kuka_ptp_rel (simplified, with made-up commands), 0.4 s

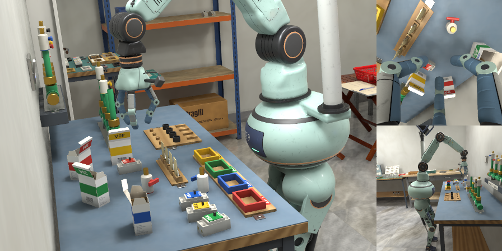R joints -18 27 97 -2 51 8, 491 154 185, 1 0 -100, 98 18 1, 43, tips 0 -29 146, 26 15 146, -25 15 146. Torso joints 319. Base. Camera 672 1447 574, -23 -92 -30, -96 26 -8

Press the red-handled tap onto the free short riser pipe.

PTP_REL {A1 -4.99, A2 7.35, A3 -0.97, A4 -1.00, A5 -5.81, A6 8.55}
GRIP(43.2)
